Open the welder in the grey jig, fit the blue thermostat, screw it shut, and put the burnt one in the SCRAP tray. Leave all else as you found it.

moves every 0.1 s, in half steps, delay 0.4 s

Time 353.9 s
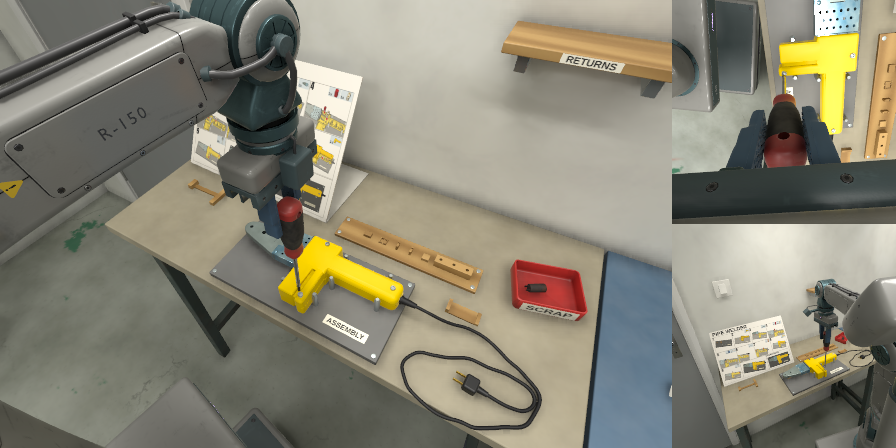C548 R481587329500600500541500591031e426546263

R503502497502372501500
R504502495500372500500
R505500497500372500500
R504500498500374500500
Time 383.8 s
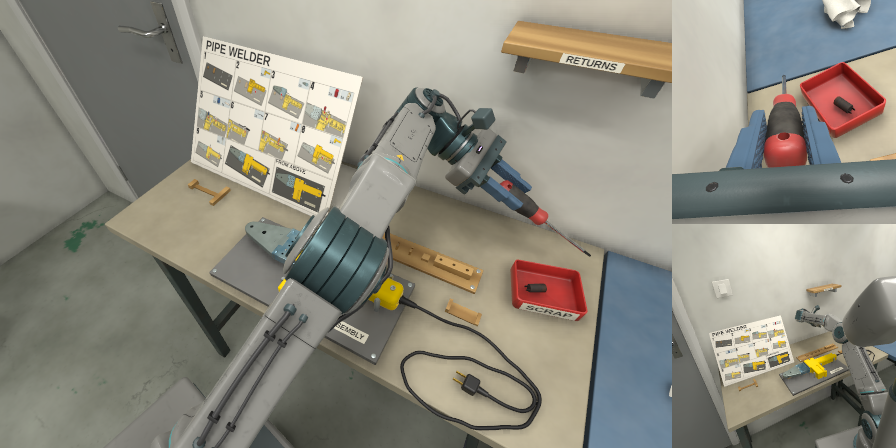C548 R582616365578542454444514419031e499586312

hold
R500500500
hold
R500502500500500500508
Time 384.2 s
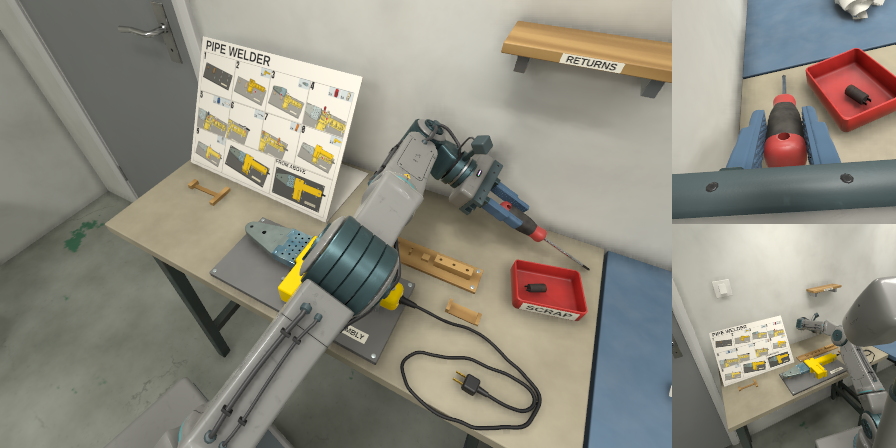C548 R583627365579540453445512417031e501590313

R496510505503498505500
R492524509507498511500
R491534514510498516500
R493536512510498516500
R494532510512498517500
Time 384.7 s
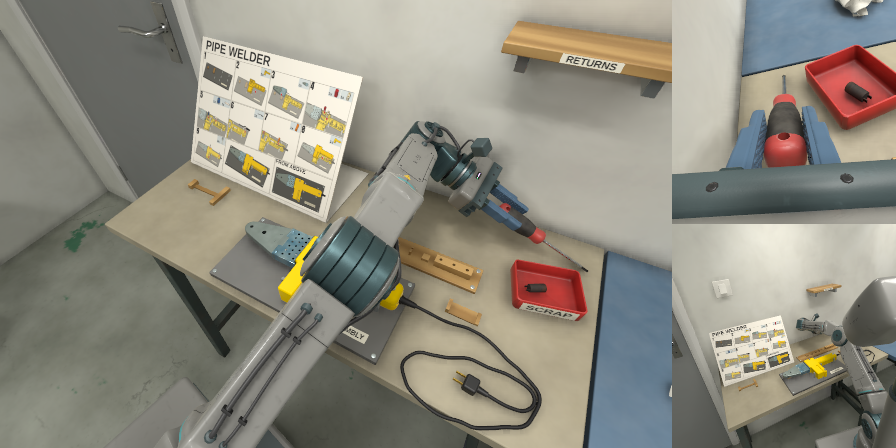C548 R583627365579541454445512417031e501590314

R495528506510498513500
R496526507508498512500
R496526507508498512500
R498522506507498511500
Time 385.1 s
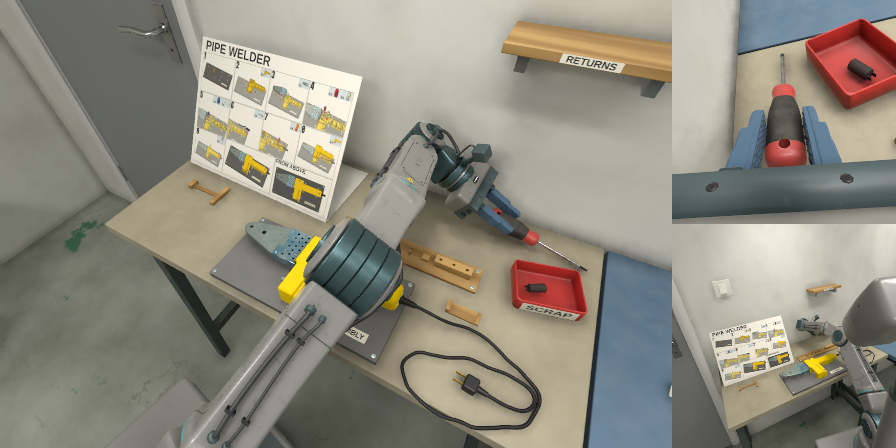C548 R582634368575551457445512418032e502591313

R499520504506498508500
R500516503505500507500
R500512503505500507500
hold
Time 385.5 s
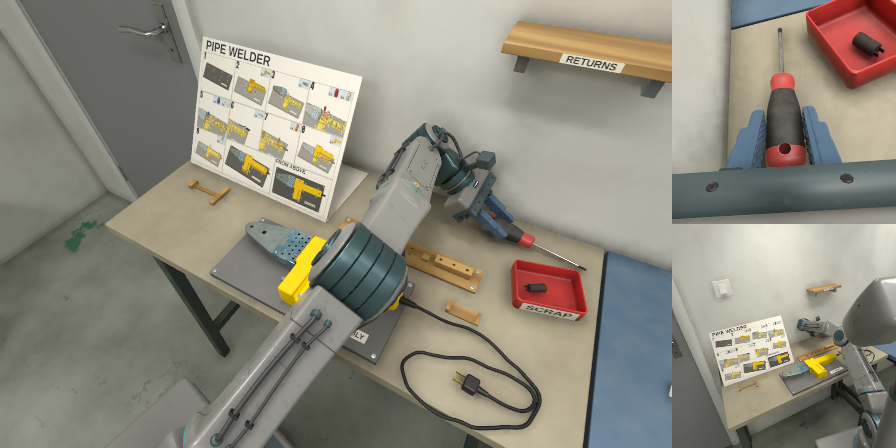C548 R581639369571559461445512417032e504592312

hold
hold
R500502500499498502515
R500500500
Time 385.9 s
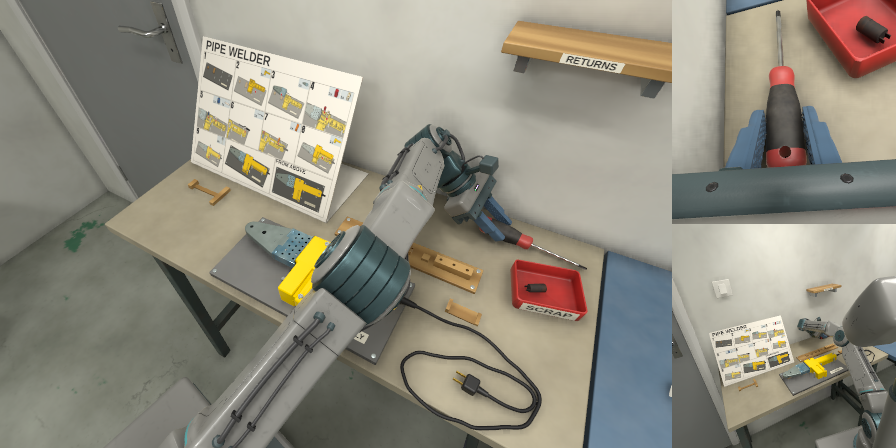C548 R581641369569562463445513418032e505592312

hold
R500496500
hold
hold
hold
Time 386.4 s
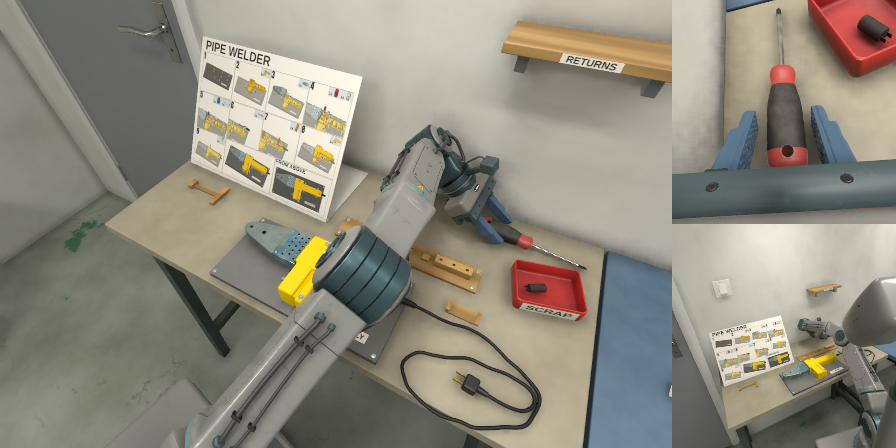C548 R581641370569562463445512417047e505592312

hold
R495478503
R489458504e493490499
R483444502e491482495
R482450493
R474460475
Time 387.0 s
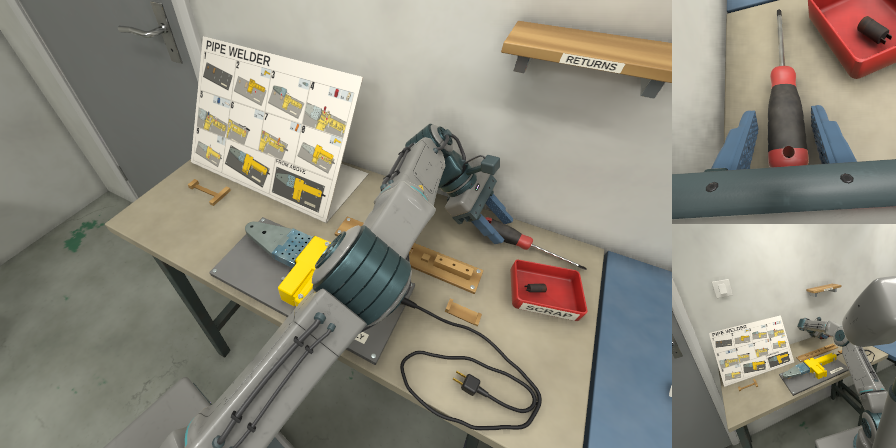C548 R581641370569562463445512417047e505592312

R468474455
R462480437
R454476430
R446458437e470432433
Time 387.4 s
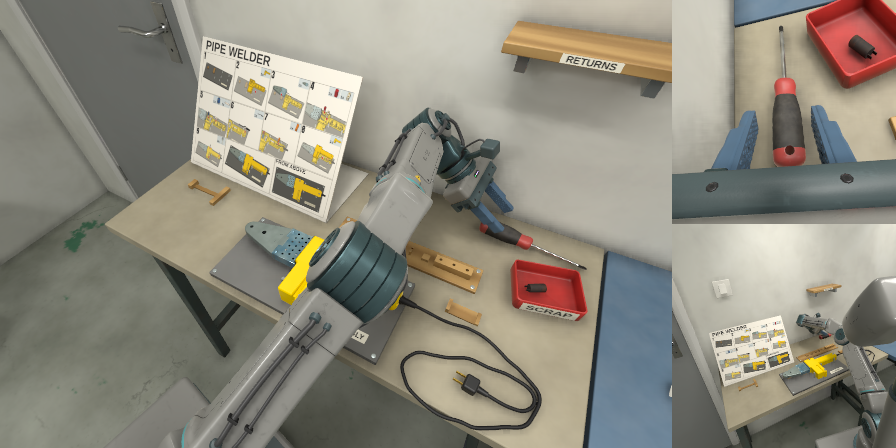C548 R578631370569562463445512417047e503589311

R444444451
R451440472
R460442485
R471456494
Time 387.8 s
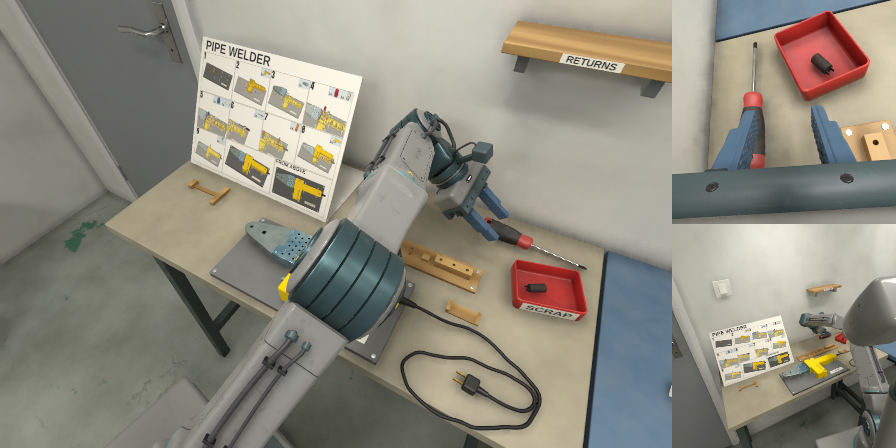C548 R571626358569562463445512417047e499575299

R481468495
R490484499
hold
R500500500
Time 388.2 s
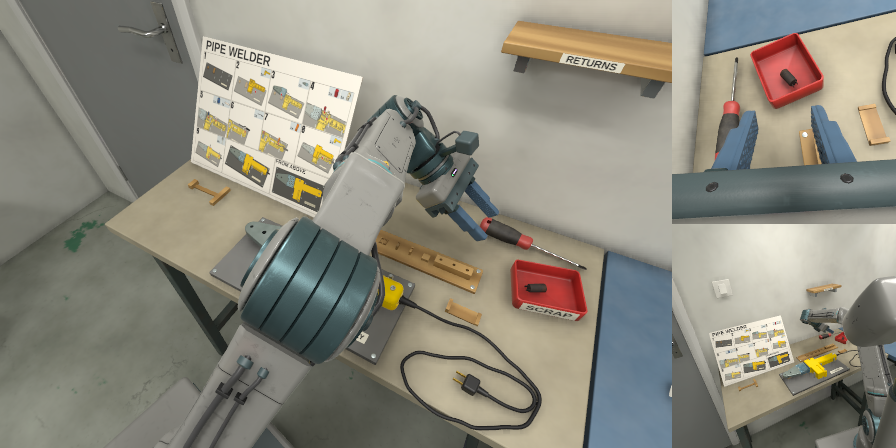C548 R560614351569562463445512417047e491564290

hold
hold
hold
hold
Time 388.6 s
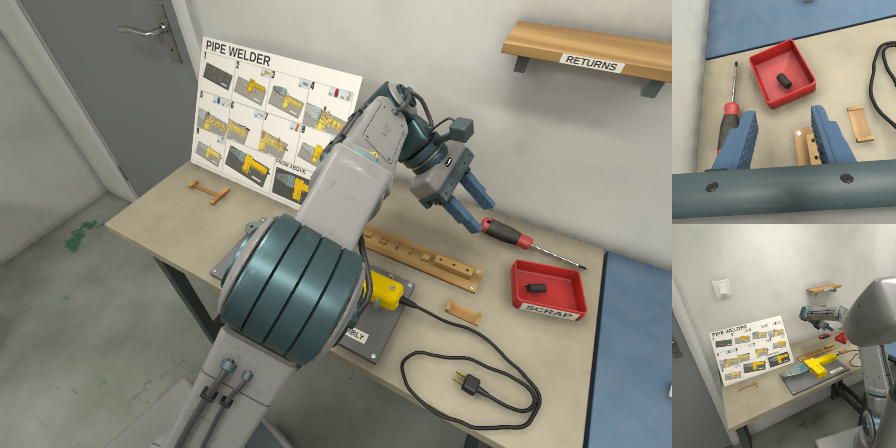C548 R558611351569563463445512417047e490563290

hold
hold
hold
hold
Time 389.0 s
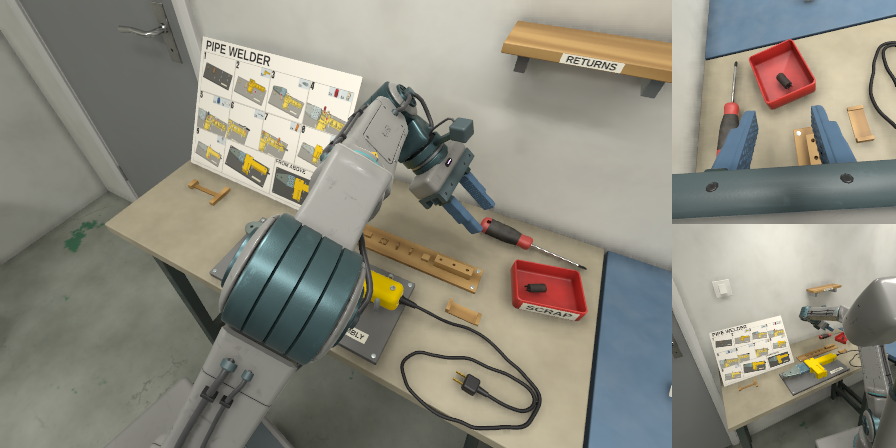C548 R558611351569563463445512417047e490563290

hold
hold
hold
hold
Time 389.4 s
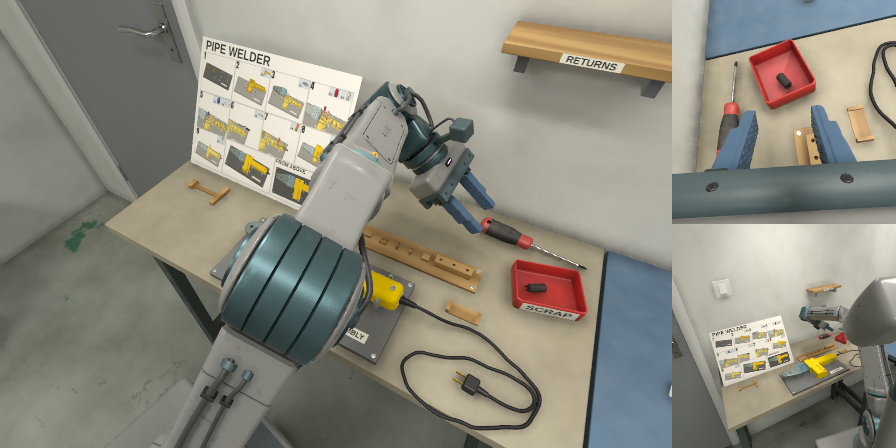C548 R558611351569563463445512417047e490563290

done
